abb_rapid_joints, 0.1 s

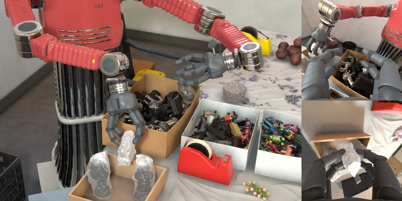R joints 89 3 -86 53 63 -68 -1, 744 14 154, 47 7 -88, 49 81 33, 23, tips 19 -22 145, 18 17 145, -18 25 146, -18 -27 146. L joints 81 37 -64 44 144 -105 2, 592 228 282, -31 -91 -27, -95 30 7, 51, tips 19 34 146, 18 -33 147, -18 -33 147, -18 34 147. Torso joints 378. Camera 1972 -308 1042, -82 26 -51, 29 96 2
T_ROB_R: MoveAbsJ [89.3,3.2,-85.9,53.1,63.1,-68.4,-1.2], vmax, fine, tool0;
T_ROB_R: g_MoveTo 23.4;
T_ROB_R: Set_thumb [18.9,-22.3,145.2];
T_ROB_R: Set_index [18.4,17.0,145.2];
T_ROB_R: Set_middle [-18.4,24.9,145.9];
T_ROB_R: Set_ring [-18.4,-27.0,145.7];
T_ROB_L: MoveAbsJ [80.7,37.2,-64.4,43.7,144.4,-105.5,2.3], vmax, fine, tool0;
T_ROB_L: g_MoveTo 51.0;
T_ROB_L: Set_thumb [18.7,33.8,146.1];
T_ROB_L: Set_index [18.4,-33.2,146.6];
T_ROB_L: Set_middle [-18.4,-33.4,146.6];
T_ROB_L: Set_ring [-18.4,33.9,146.6];
Set_torso [378.2];

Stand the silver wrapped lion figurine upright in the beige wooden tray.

T_ROB_R: MoveAbsJ [88.5,3.0,-86.3,51.9,62.3,-67.1,-1.8], vmax, fine, tool0;
T_ROB_R: g_MoveTo 8.6;
T_ROB_R: Set_thumb [17.5,5.9,132.1];
T_ROB_R: Set_index [20.4,-22.0,121.2];
T_ROB_R: Set_middle [-16.4,-21.1,118.9];
T_ROB_R: Set_ring [-16.4,19.0,120.7];
T_ROB_L: MoveAbsJ [80.7,37.2,-64.4,43.6,144.4,-105.5,2.3], vmax, fine, tool0;
T_ROB_L: g_MoveTo 51.4;
T_ROB_L: Set_thumb [18.7,34.0,146.2];
T_ROB_L: Set_index [18.4,-33.9,146.6];
T_ROB_L: Set_middle [-18.4,-34.0,146.7];
T_ROB_L: Set_ring [-18.4,33.8,146.6];
